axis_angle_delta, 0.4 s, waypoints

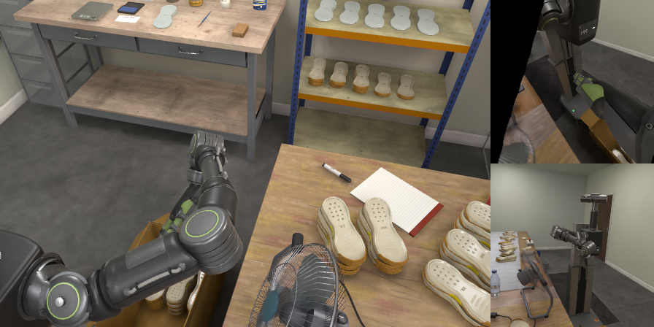R 338 -268 310, -46 -54 -70, -50 81 -30, 26, tips 53 94 69, 28 133 86, 5 140 91, -18 130 91, -41 113 77. Camera -191 -534 1110, 69 19 -70, 27 -96 0

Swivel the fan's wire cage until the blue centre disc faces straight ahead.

position: -1.1 -4.5 -3.1; rotation: -0.24 0.43 0.87 26.3; thumb: 0.0 0.0 0.1; index: 0.0 0.0 -0.1; middle: 0.0 -0.1 0.1; ring: -0.1 0.3 -0.4; little: 0.0 -0.1 0.0
